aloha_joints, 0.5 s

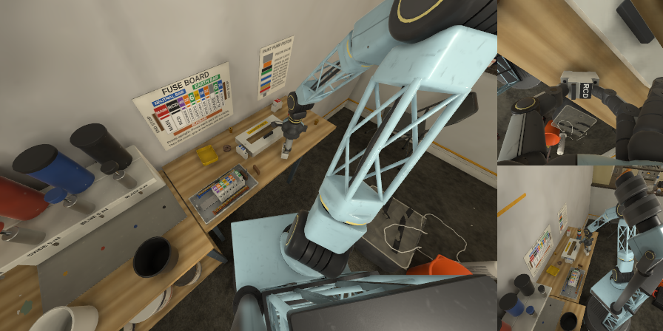R joints 35 22 28 127 -19 33 27, 557 -96 73, 3 -1 -100, 94 -35 3, 39, tips 0 -32 176, 30 124 158, 0 30 178, -30 122 159. Torso joints 468. Camera 10 193 757, 55 -8 -83, -15 -99 0
[0.617, 0.389, 0.491, 2.215, -0.335, 0.579, 0.476, 0.26, 0.000, -0.032, 0.176, 0.030, 0.124, 0.158, 0.000, 0.030, 0.178, -0.030, 0.122, 0.159, 0.468]

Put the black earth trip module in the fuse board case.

[0.634, 0.361, 0.508, 2.208, -0.308, 0.609, 0.452, 0.15, 0.000, 0.006, 0.158, 0.030, 0.110, 0.169, 0.000, -0.026, 0.146, -0.030, 0.109, 0.169, 0.468]
